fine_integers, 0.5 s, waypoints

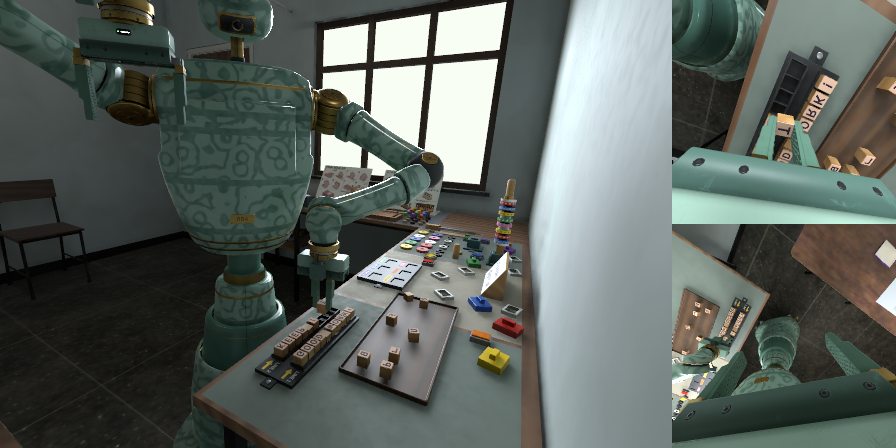R 385 -147 469, 0 0 -100, 0 -100 0, 110. L 297 176 72, -1 1 -100, 56 83 1, 21. Base. Camera 965 6 437, -93 27 -24, 27 96 4
38479,-14726,46926,31409,-22,-68,11000,29733,17600,7176,-9216,-29949,-123,2096,0,0,0

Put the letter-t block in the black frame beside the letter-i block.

38479,-14710,46926,31409,-21,-68,11000,29067,16756,6377,-12052,-28925,-69,1296,-4,-4,0
